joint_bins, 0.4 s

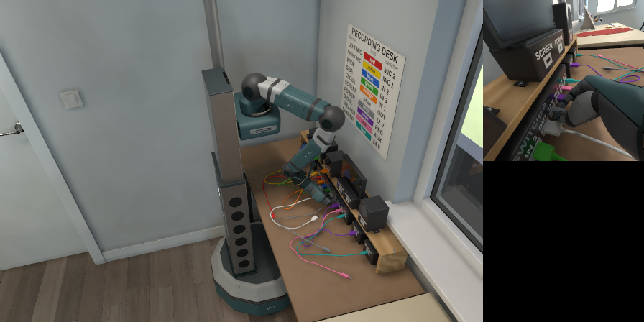R joints 46 95 121 -89 66, 329 -221 45, 74 3 -67, -5 -99 -9, 1, tips 14 36 124, 16 59 126, 7 45 62. Torso joints 804. Base. Camera -228 -1338 1219, 12 79 -60, 97 -21 -9

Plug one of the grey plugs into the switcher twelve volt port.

128 128 128 128 128 13 128 127 128 127 130 128 128 128 128 128 128 128 128
